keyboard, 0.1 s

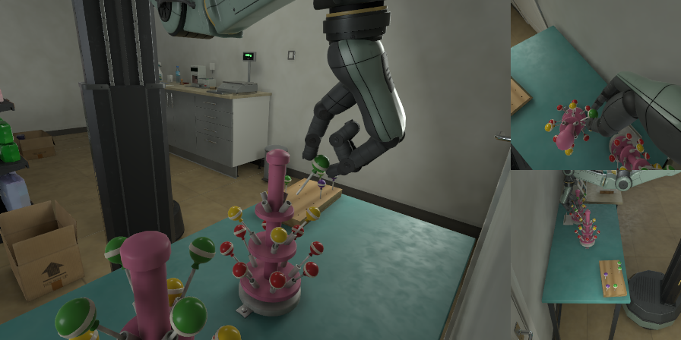R 104 128 391, -40 84 38, 79 52 -32, 11, tips 19 33 149, 21 73 150, 9 54 76, -13 52 68. Base. Camera 418, 1 35 94, 100 -3 0

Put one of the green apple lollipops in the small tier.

> a2 f4 w2 j1 x11
